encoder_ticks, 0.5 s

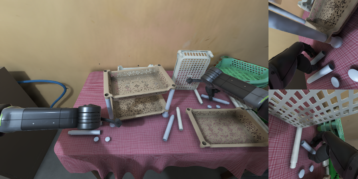R joints 91 42 -91 59 45 -73 50, 667 -456 19, -19 -34 -92, 87 -49 -1, 32, tips 15 24 124, 24 73 125, 6 69 126, -10 40 63, -22 39 57. L joints 95 42 -103 120 38 -93 75, 495 205 19, -1 39 -92, -100 -1 0, 32, tips 14 -24 124, 24 -73 125, 6 -69 125, -10 -41 63, -22 -40 56. Torso joints 176. Base. Head 0 31. Camera 171 0 514, 75 0 -66, 0 -100 0
3082,2521,1016,2724,2556,1220,2613,32,15,24,124,24,73,125,6,69,126,-10,40,63,-22,39,57,3132,2526,879,3409,2486,993,2907,32,14,-24,124,24,-73,125,6,-69,125,-10,-41,63,-22,-40,56,176,0,0,2048,2049,2406

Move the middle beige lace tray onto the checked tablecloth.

3123,2610,1113,2792,2711,1225,2487,31,15,24,124,24,69,125,6,70,126,-10,40,66,-21,39,58,3225,2630,959,3473,2590,1112,2749,41,15,-19,124,24,-75,126,6,-74,125,-10,-40,65,-22,-40,59,176,0,0,2048,2049,2406
